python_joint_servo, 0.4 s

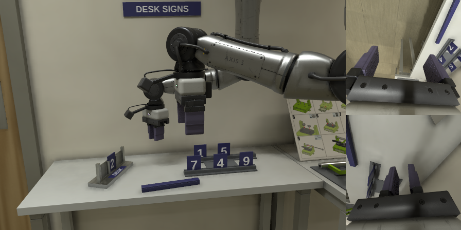R joints -8 3 7 90 4 -83 -40, 335 -299 125, 0 0 -100, 54 -84 0, 22. L joints -4 9 -40 115 4 -106 42, 277 59 260, 0 0 -100, 0 -100 0, 94. Torso joints 688. Base. Camera 388 650 413, -12 -97 -22, -99 13 -3
right.servo_j([-0.137, 0.050, 0.125, 1.571, 0.067, -1.444, -0.699])
right.gripper.move(0.022)
left.servo_j([-0.071, 0.157, -0.701, 2.009, 0.077, -1.853, 0.733])
left.gripper.move(0.094)
torso.move(0.688)
base.move(0.000, 0.000, 0.000)

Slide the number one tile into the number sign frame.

right.servo_j([-0.365, -0.052, 0.288, 1.762, 0.051, -1.396, -0.509])
left.servo_j([-0.072, 0.156, -0.702, 2.010, 0.075, -1.854, 0.734])
